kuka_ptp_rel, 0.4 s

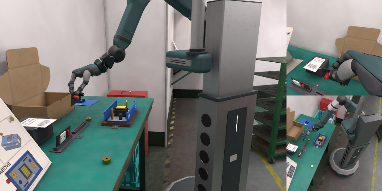R joints -83 48 107 -31 44, 110 648 158, -36 48 -80, 66 74 14, 0, tips 15 41 124, 21 54 125, 4 56 125. Torso joints 719. Base. Camera -797 858 376, 84 -48 -26, -50 -87 -1

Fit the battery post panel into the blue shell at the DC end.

PTP_REL {A1 -0.01, A2 -0.02, A3 0.09, A4 -0.07, A5 -0.02}
SET_base({forward -10.6, left 0.1, turn_left -0.87})
